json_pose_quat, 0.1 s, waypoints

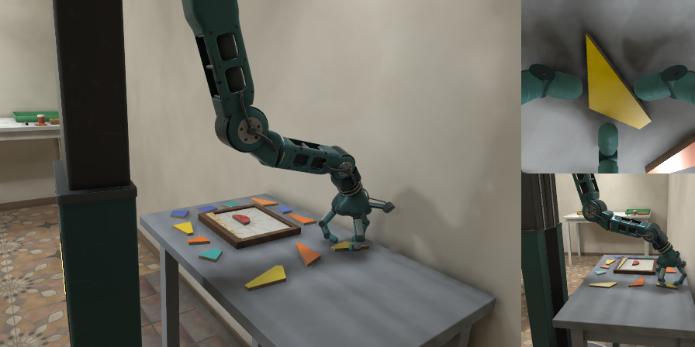R 484 -5 806, 0 0 -100, -98 -18 0, 48, tips 0 -32 136, 28 16 136, -28 16 136. Base. Camera -176 -701 1230, 47 84 -25, 88 -48 4
{"arm": {"position": [0.484, -0.005, 0.806], "rotation": [0.000, -0.769, 0.639, -0.002], "gripper": 0.048, "thumb": [0.000, -0.032, 0.136], "index": [0.028, 0.016, 0.136], "middle": [-0.028, 0.016, 0.136]}, "base": [0.000, 0.000, 0.000]}

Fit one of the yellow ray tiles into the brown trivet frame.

{"arm": {"rotation": [0.002, -0.769, 0.640, -0.004], "thumb": [0.000, -0.033, 0.137], "middle": [-0.029, 0.016, 0.137]}}
